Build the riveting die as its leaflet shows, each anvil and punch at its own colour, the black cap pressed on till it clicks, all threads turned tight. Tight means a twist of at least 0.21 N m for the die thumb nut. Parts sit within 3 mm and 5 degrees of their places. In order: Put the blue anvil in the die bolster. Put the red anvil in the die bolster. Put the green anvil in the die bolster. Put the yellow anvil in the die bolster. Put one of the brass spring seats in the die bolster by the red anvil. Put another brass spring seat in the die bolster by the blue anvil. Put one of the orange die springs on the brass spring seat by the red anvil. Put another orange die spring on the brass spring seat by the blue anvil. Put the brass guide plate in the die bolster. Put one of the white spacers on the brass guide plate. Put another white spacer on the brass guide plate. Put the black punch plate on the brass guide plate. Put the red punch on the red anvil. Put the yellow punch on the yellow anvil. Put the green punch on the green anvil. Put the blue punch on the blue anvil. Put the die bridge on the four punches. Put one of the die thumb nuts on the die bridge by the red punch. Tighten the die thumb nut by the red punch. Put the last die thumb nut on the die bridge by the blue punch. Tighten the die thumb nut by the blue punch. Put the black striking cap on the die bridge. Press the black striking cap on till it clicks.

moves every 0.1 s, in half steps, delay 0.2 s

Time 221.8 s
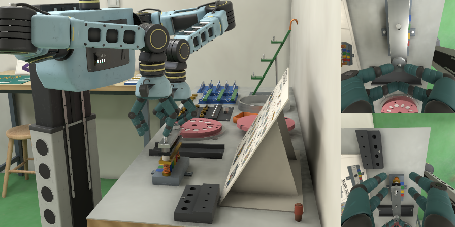C515 R486574508500600500403500522044t519469631i519530631m481530631r481470631e418510474 L500588558500600500403500523016t519517608i519485609m481495607r481505607e539513622

L499518502502516501500
L502518501502540501500
L506518499503566499500
L508516496503582499500
L507514493503588499500
L504514491503590499500
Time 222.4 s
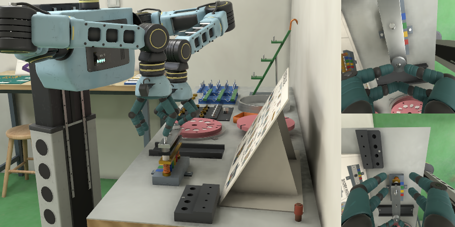C515 R486574508500600500402500522044t519469631i519530631m481530631r481470631e418510474 L502588558500600498413501549016t519517607i519485607m481495607r481505607e539514623

L503514488504592498500
L502514489504592498500
L501514488502592497500e495502482
L501514488502592497500e495502482
L498514492502578497500e495502482
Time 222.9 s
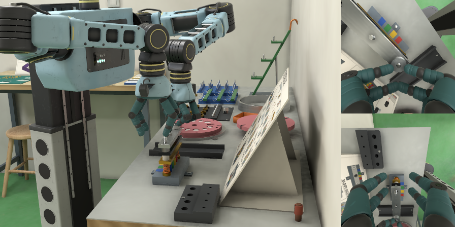C515 R486574508500600500403500522044t519469631i519530631m481530631r481470631e418510474 L504588556499600499455501590016t519517607i519485607m481495607r481505607e539515622

L496514495502552497500
hold
hold
hold
hold
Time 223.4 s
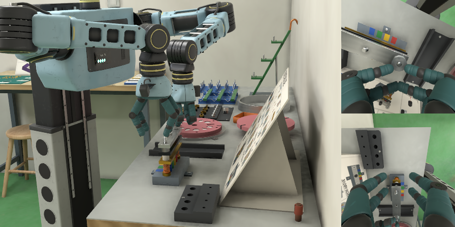C515 R486575508500600500403500522044t519469631i519530631m481530631r481470631e418510474 L505588554499600499487501599016t519518607i519485607m481495607r481505607e539515621

L493506503502502497500t500491496i500513493m500509493r500491493
L498498503502500497500t500497499i500505498m500503498r500497498
L501486503501498498500t500501500i500499500m500499500r500501500
L503474507501494498500t500504500i500497500m500497500r500503500
L517470521501476498500t500505500i500495499m500495499r500505499
L535478541501454498500t500504501i500495501m500487501r500513501
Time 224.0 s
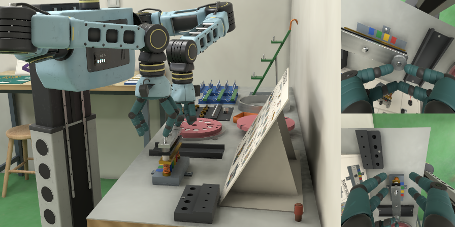C515 R486574508500600500403500522044t519469631i519530631m481530631r481470631e418510474 L505587554499600500486500599018t519519607i519484607m481493608r481507608e539514621

L556488564500430500500t500500501
L570494578500412500500m500491501
L578498588500400500500i500499501m500495501r500505501
L580498592500394500500e502496612
L582500593501392498500
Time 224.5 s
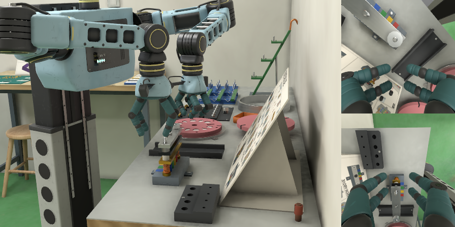C515 R486574508500600500403500522044t519469631i519530631m481530631r481470631e418510474 L516584566500600500442500582025t519521608i519479608m481480609r481520609e541512636

L582502593503392499500
L582504593503392499500
L582506593502392501500
L582508593500390500500
L582508593501390498500
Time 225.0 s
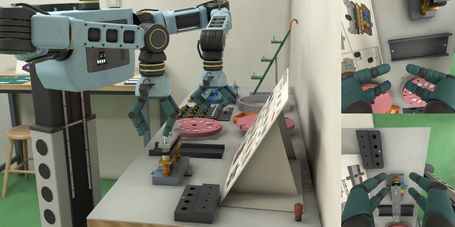C515 R486574508500600500403500522044t519469631i519530631m481530631r481470631e418510474 L532584584500600500402500520025t519521608i519479609m481479609r481521609e539514659

L582508593501392498500e466510580
L580510589503394499500
L574510583503402499500
L567510576503410499500
L558510565501424498500
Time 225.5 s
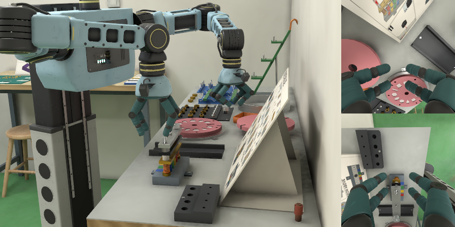C515 R486574508500600500403500522044t519469631i519530631m481530631r481470631e418510474 L549586602499600500415499448025t519521608i519479609m481479609r481521609e532517676

L547510553501438498500
L534512539501456498500
L523510527501470498500
L512508515501482498500
hold
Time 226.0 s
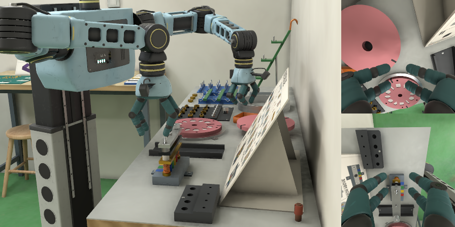C515 R486574508500600500403500522044t519469631i519530631m481530631r481470631e418510474 L558589613500600500443499418025t519521608i519479609m481479609r481521609e528519682

L501500503
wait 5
L497498498
hold
hold
hold
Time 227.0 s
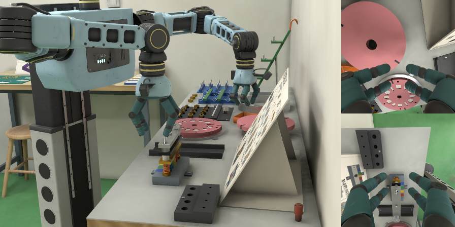C515 R486574508500600500403500522044t519469631i519530631m481530631r481470631e418510474 L559589614500600500447500415025t519521608i519479609m481479609r481521609e528519682

hold
Lt500502503i500498503m500498503r500502503
Lt500511513i500489513m500489513r500511513
Lt500526521i500472521m500472521r500528521
Lt500538519i500462519m500462519r500538519
Lt500533509i500467510m500467510r500533510
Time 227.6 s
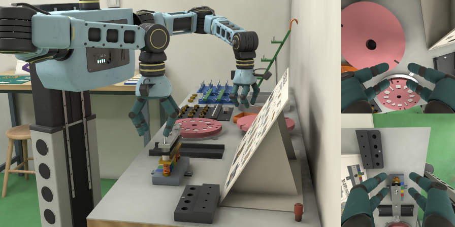C515 R486574508500600500403500522044t519469631i519530631m481530631r481470631e418510474 L559589613500600500447500415048t518533622i519469621m481469621r481531621e528519682

Li500481503m500481503r500518503
Li500490500m500490499r500510499
hold
Lt500501500
L499494502500498500500t500488500i500511500m500512500r500488500
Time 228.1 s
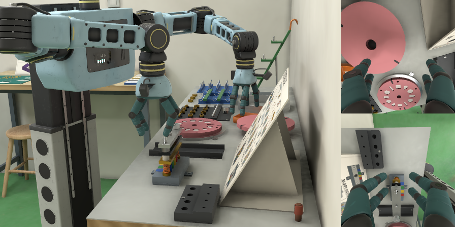C515 R486574508500600500403500522044t519469631i519530631m481530631r481470631e418510474 L559589613500600500447500415112t519566631i519434631m481435631r481565631e528519682

L502488504500496500500r500488500
L511482512500486500500t500489500i500511500m500512500r500489500
L526480522500474500500t500489499i500510499m500510499r500490499
L542484535500460500500t500489500i500510500m500511500r500489500
L554492548500446500500t500489500i500510500m500511500r500489500
L563500557500438500500t500488500i500511500m500512500r500488500
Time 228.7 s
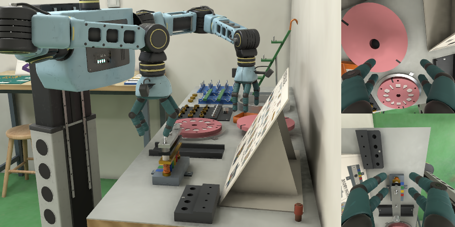C515 R486574508500600500403500522044t519469631i519530631m481530631r481470631e418510474 L562587615500600500454500411084t519549631i519449632m481450631r481550631e527519683

L570508561500432500500t500488500i500510500m500511500r500488500
L571514562501430498500t500488500i500511500m500512500r500488500
L573518563501428498500t500488500i500511500m500512500r500488500
L573522563501428498500t500495500i500511500m500512500r500488500
L573526563501428498500t500495500i500511500m500505500r500495500e511500483
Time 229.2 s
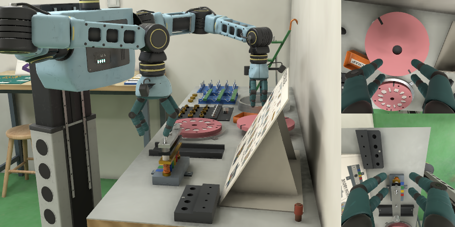C515 R486574508500600500403500522044t519469631i519530631m481530631r481470631e418510474 L575588627499600499497499400051t519531631i519464632m481467631r481533631e526520684

L573528561501428498500t500496500i500506500m500505500r500495500e516498479
L571532559501430498500t500499499i500502499m500502499r500498499e517498475
L568534557502434497500t500495499i500508498m500510498r500490498
L561536553502440497500t500499500i500503500m500501500r500498500
L553538547502448497500
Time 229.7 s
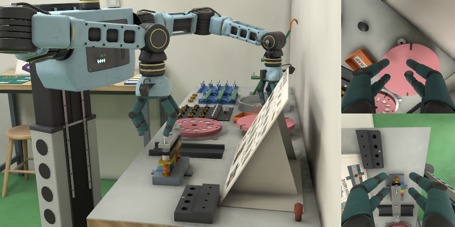C515 R486574508500600500403500522044t519469631i519530631m481530631r481470631e418510474 L590594639499600499546500411033t519524631i519475631m481476631r481524631e529520681

L545538537501456498500
L534538528501466498500i500499500
L521538519501478498500r500501500
L511534509
L504528505
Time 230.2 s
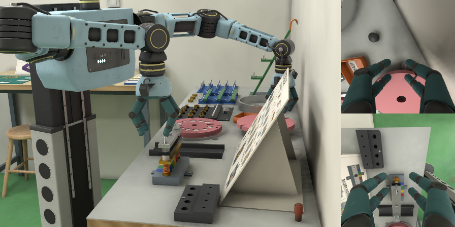C515 R486574508500600500403500522044t519469631i519530631m481530631r481470631e418510474 L600602648499600500572501431029t519523631i519477631m481477631r481522631e533523674

L499518502499498497500
hold
hold
hold
hold
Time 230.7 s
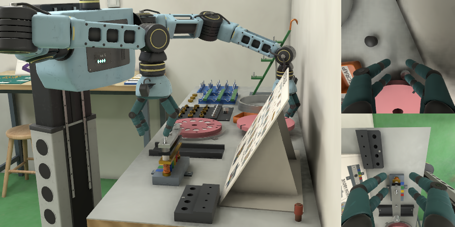C515 R486574508500600500403500522044t519469631i519530631m481530631r481470631e418510474 L601606649500600500574500433029t519523631i519477631m481477631r481523631e533524673

L491498492
L486498486
L482498481
L481498482
L481498482
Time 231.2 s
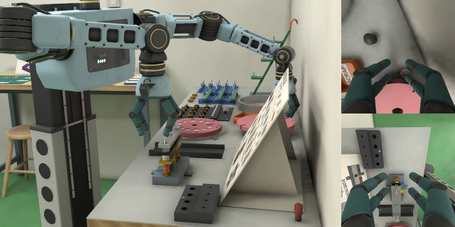C515 R486574508500600500403500522044t519469631i519530631m481530631r481470631e418510474 L600606647500600500574500433029t519523631i519477631m481477631r481523631e533524674

L479498481
L482498483
L489498491
L501498503
L509498511
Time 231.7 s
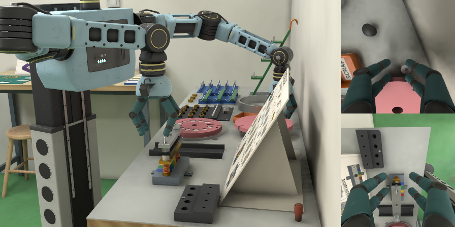C515 R486574508500600500403500522044t519469631i519530631m481530631r481470631e418510474 L597606644500600500574500433029t519523631i519477631m481477631r481523631e532524675

L508498513
L504498508
hold
hold
hold
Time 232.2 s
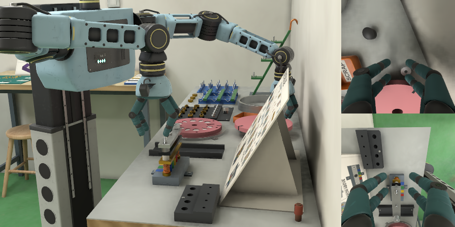C515 R486574508500600500403500522044t519469631i519530631m481530631r481470631e418510474 L599607646500600500574500433029t519523631i519477631m481477631r481523631e533524675

L494484501500504500500t500512500i500488500m500489500r500512500
L489468502500512500500t500520500i500480500m500480500r500520500
L474448509500530500500t500518500
L460434517500552500500
L443434524500574500500
L433440528502590501500
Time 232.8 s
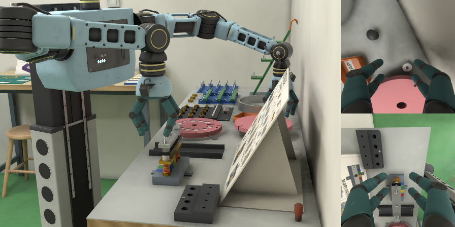C515 R486574508500600500403500522044t519469631i519530631m481530631r481470631e418510474 L596600647500600500565500424067t519542631i519459631m481459631r481541631e530522680

L431456528502592501500
L435472526502588501500
L445494521499574502500
L458514515499558502500
L472524510501536503500
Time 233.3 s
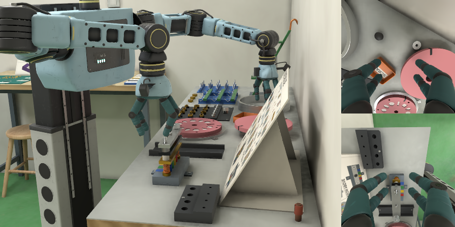C515 R486574508500600500403500522044t519469631i519530631m481530631r481470631e418510474 L584592652501600500511500401069t519543631i519457631m481457631r481543631e519523692

L484526506
L492518502
L494510501500502500500
hold
hold
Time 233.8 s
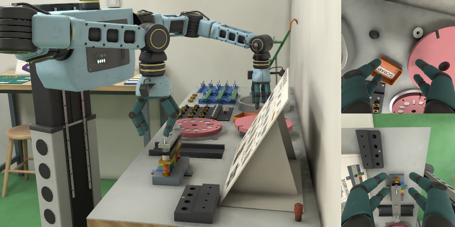C515 R486574508500600500403500522044t519469631i519530631m481530631r481470631e418510474 L580596653500600500495500400069t519543631i519457631m481457631r481543631e517523693

hold
L515496481485500490500
L533494462469498482500
L559496441448496470500
L576498430433492463500
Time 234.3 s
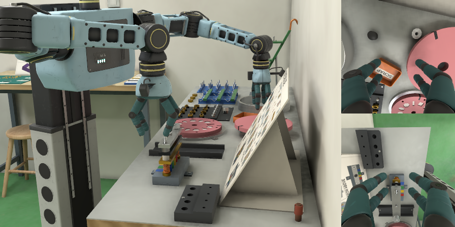C515 R486574508500600500403500522044t519469631i519530631m481530631r481470631e418510474 L582596651504600494495494400069t519543631i519457631m481457631r481543631e517523694

L586504430427486458500
L584510439427482458500
L572518454437482465500
L555526472453482473500
L532526481472486481500
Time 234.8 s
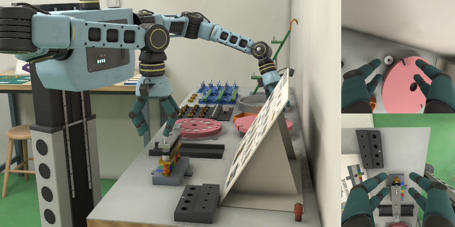C515 R486574508500600500403500522044t519469631i519530631m481530631r481470631e418510474 L599598637529583452495451413070t519543631i519457631m481457631r481543631e518524693

L513524484
L501516481
L495512482
L494510487
L494510494
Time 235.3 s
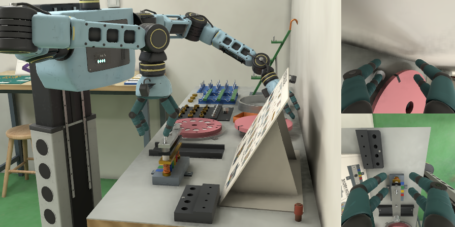C515 R486574508500600500403500522044t519469631i519530631m481530631r481470631e418510474 L603602633538574445496441419070t519543631i519457631m481457631r481543631e520526691

L497506501
L499504509
L502502518
L506500528
L507500536m500495500
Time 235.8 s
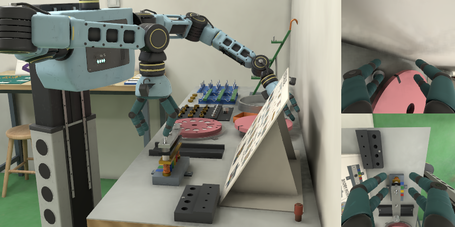C515 R486574508500600500403500522044t519469631i519530631m481530631r481470631e418510474 L603603633538574445496441419070t519543631i519457631m481461631r481543631e520526690

L506500538m500494500
L505500532
L503498524m500493500
L503494514m500492500
L500488507m500491499
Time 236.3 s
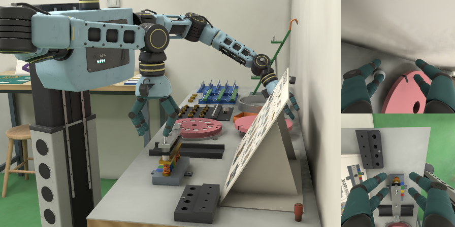C515 R486574508500600500403500522044t519469631i519530631m481530631r481470631e418510474 L604603639538574444496441419070t519543631i519457631m481461631r481543631e519526691

L497476505505502503500
L491466503513506506500m500494499
L480462508530512516500m500499500
L471464519550516526500m500503501
Re501500503 L462470535568516536500m500504501e526480476
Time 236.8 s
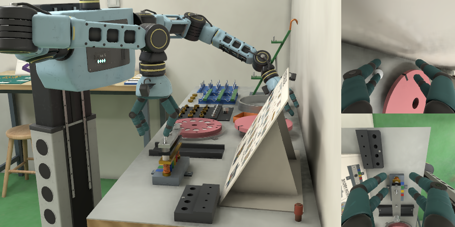C515 R486574508500600500403500522044t519469631i519530631m481530631r481470631e418510474 L603599641534578448495446416070t519543631i519457631m481452630r481543631e518525692

L459478550578514542500m500504500
L462484557578510542500
L465490556569506537500
L474494538548504525500
hold
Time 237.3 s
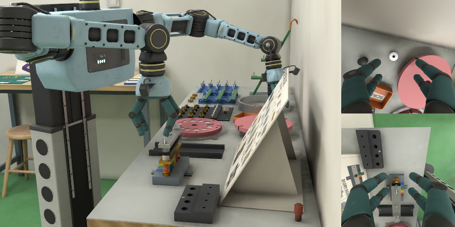C515 R486574508500600500403500522044t519469631i519530631m481530631r481470631e418510475 L595596650507599488495488401070t519543631i519457631m481457631r481543631e524521687

L492496509
L496498502505500503500
L497498501
hold
hold
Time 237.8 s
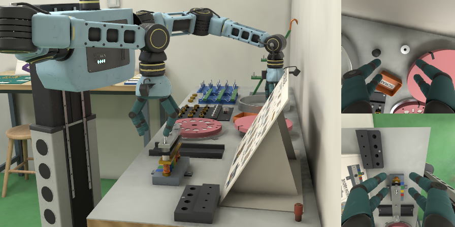C515 R486574508500600500403500522044t519469631i519530631m481530631r481470631e418510475 L594596653500600500495500400070t519543631i519457631m481457631r481543631e526520684

R491492489 L496492492500492500500t500488500i500512500m500513500r500488500
R481486475 L495484482500480500500
R462482448 L495482468500458500500t500488500i500512500m500512500r500488500
R447484424 L499484458500436500500t500488500i500512500m500512500r500488500
R436492409 L508494460500418500500t500489500i500512500m500511500r500488500
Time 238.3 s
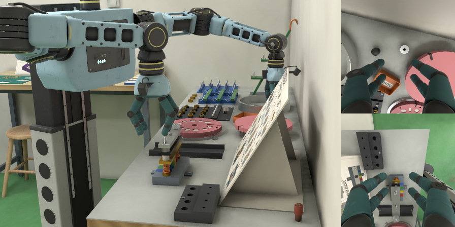C515 R484573505500600500402500522044t519469631i519530631m481530631r481470631e414510474 L594595651500600500505500400048t519532631i519467631m481468631r481533631e527520684

R434498405 L518506469500408500500t500496499i500506499m500506499r500494499
R440504417 L528522487500410500500t500496500i500504500m500504500r500496500
R451508429 L535536502501420498500t500497499i500504499m500503499r500496499
R464512449 L531546511501440498500t500493499i500509498m500508498r500491498
R475514466 L524550514501458498500t500499500i500503500m500502500r500498500
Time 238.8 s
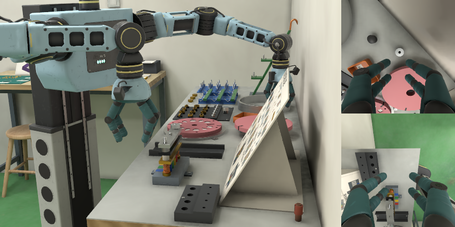C515 R473572487501600500402500522044t519469631i519530631m481530631r481470631e397515474 L598597646499600500559500419027t519521631i519478631m481478631r481522631e531520677

R483512482 L512544511t500497499i500506498m500506499r500494498
L506534506t500503501i500497501m500497502r500503501
L501520503499496497500m500497501
hold
hold
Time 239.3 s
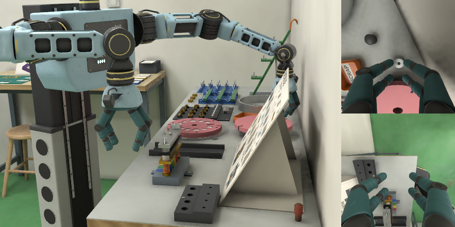C515 R470574483500600500402500522044t519469631i519530631m481530631r481470631e393517475 L601605647500600500573500432022t519520631i519481630m481481631r481519630e534523673

hold
hold
L500516500t500495500i500505500m500505500r500496500
L501532498
L499540497t500495500r500495500
L498534499t500495500i500505500m500505500r500495500
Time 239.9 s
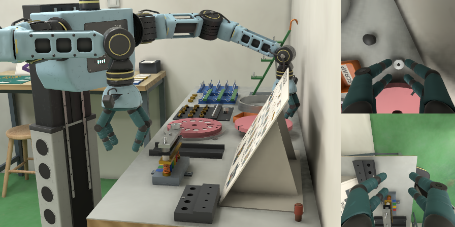C515 R470574483500600500403500522044t519469631i519530631m481530631r481470631e393517475 L601607647500600500573500432021t519518631i519482631m481481631r481519631e534524672

L498524499t500495500i500505500m500504500r500496500
L497516501t500495500i500505500m500505500r500496500
L497508501500500500500t500495500i500505500m500505500r500496500
Lt500495500i500505500m500505500r500496500e503498492
Lt500495500i500505500m500505500r500496500
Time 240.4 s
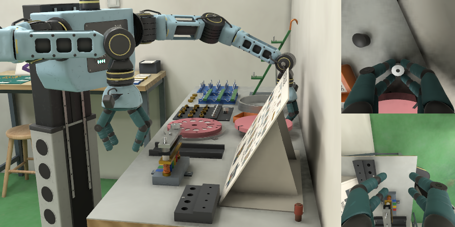C515 R470574483500600500403500522044t519469631i519530631m481530631r481470631e393517475 L601613647500600500573500432006t519511631i519489631m481488631r481513631e535526670

Lt500495500i500505500m500505500r500495500
Lm500505500
L497498501r500495500
L499486502t500495498i500507497m500506498r500495498
L496472502500496500500t500492496i500511495m500510495r500491496
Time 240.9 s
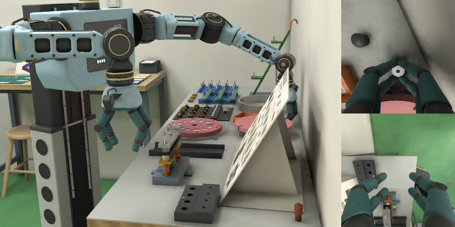C515 R470574483500600500403500522044t519469631i519530631m481530631r481470631e393516475 L601613647500600500573500432000t519506632i519492632m481493632r481508631e535526669

L492446502500484500500t500493497m500509496
L481428499500472500500t500492497i500512495m500510495r500491496
L467416485500460500500r500491496
L450414467500454500500t499496498i500507497m500507497r500493497
L432416440500452500500t499497499i500506498m500505498r500495498
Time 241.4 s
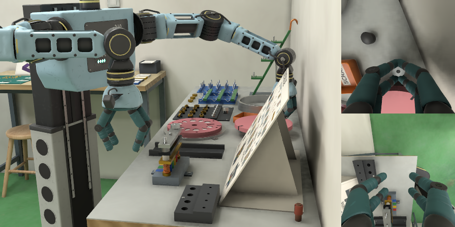C515 R470574483500600500403500522044t519469631i519530631m481530631r481470631e393516475 L600605647500600500579500439000t519503631i519496631m481496631r481506631e533522675

L416422420499450502500
L404428402499450502500t499497498e486478517
L399436392501452503500t499498499i500504498m500504498r500496498
L395444387501454503500
L393452383501456503500t500497498i500506497m500506497r500494497
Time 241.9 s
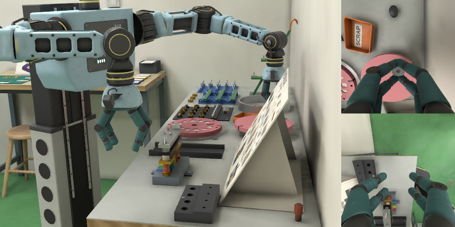C515 R470574483500600500403500522044t519469631i519530631m481530631r481470631e393516475 L586589633501600500595499469000t519503631i519496631m481495631r481506631e528517682

L393458380499458502500
L393462380499460502500
L391468379498462503500t499495498i500509496m500509496r500491496e531468439
L391472379498462503500e533466428
L390476376499462502500e534460412
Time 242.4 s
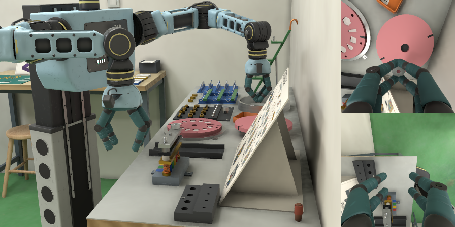C515 R470574483500600500403500522044t519469631i519530631m481530631r481470631e394516475 L566580609501600501600499498000t519503630i519497631m481495631r481506631e531513676

L390478376499464502500t499496498i500507496m500507497r500493497
L390480376499464502500m500506497
L389484378498464503500
L388488377498464503500i500508496m500508496r500492496
L388492377499464502500t500495498i500509496m500509496r500491496e508472366
